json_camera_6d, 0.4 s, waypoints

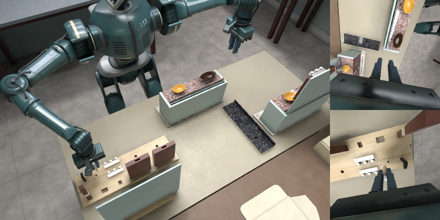R -292 233 999, 0 60 80, -88 39 -29, 11. L 286 -258 1006, -1 59 81, -48 -71 52, 18. Base. Camera 1039, 0 -59 -81
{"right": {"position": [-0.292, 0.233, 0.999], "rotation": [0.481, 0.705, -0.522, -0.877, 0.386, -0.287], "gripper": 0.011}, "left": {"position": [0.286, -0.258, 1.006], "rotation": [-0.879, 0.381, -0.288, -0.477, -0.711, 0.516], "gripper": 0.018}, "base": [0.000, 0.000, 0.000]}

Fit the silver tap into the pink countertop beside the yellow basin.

{"right": {"position": [-0.219, 0.104, 0.933], "rotation": [0.481, 0.706, -0.519, -0.877, 0.387, -0.286], "gripper": 0.007}, "left": {"position": [0.286, -0.258, 1.006], "rotation": [-0.878, 0.381, -0.288, -0.478, -0.711, 0.516], "gripper": 0.018}, "base": [0.000, 0.000, 0.000]}
